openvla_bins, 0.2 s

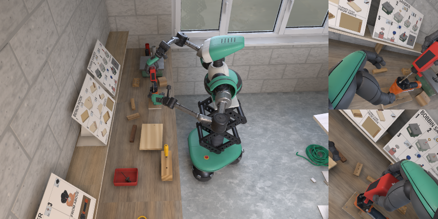R -87 -273 1904, 4 74 67, -98 17 -13, 35, tips 18 21 124, 21 72 126, 4 71 125, -12 67 121, -28 68 109. L -53 -114 1847, 1 -31 95, 100 -2 -1, 70, tips 15 -4 124, 24 -89 125, 7 -89 125, -10 -40 66, -21 -39 60. Base. Camera 2256, -3 -73 -69

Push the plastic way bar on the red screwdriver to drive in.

129 132 131 128 128 128 55 128 128 128 128 128 128 128 128 128 128 128 128 128 128 128 128 128 128 128 128 128 186 128 128 128 128 128 128 128 128 128 128 128 128 128 128 128 128 128 128
